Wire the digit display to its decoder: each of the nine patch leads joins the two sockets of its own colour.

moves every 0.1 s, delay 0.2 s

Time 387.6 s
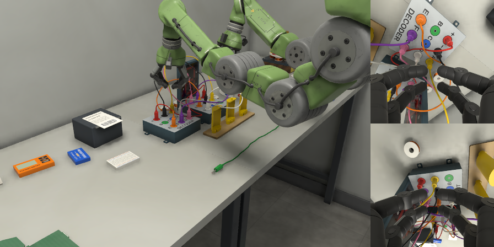C526 R534598578472595489564511424011t518486631i518514630m482516647r482484646e596569529 L486597531493598520401491511012t518514631i518486630m482484646r482516647e533563459

R511497497508493493500 L498497475484508507500
R510496497508493493500 L498497475484508507500
R510497497508494493500 L498497475484508507500
R510497498508494493500 L498497475485508507500e508496500
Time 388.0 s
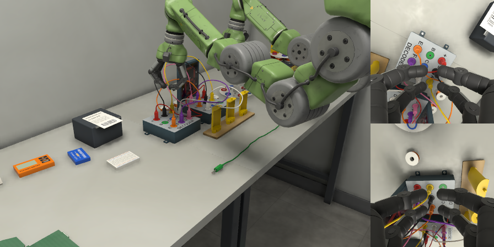C526 R539596578483599499574512434011t518486631i518514630m482516647r482484646e596565524 L484595519483598497405484528012t518514631i518486630m482484646r482516647e536555459

R510497497508493493500e499498496 L498498475485508507500e508500499
R510496497508493493500e498502496 L498498475484508507500e508502499
R510497497508493493500e498504497 L499498476484508507500e508504498
R510497497509493494500 L499498476485507507500e509506497
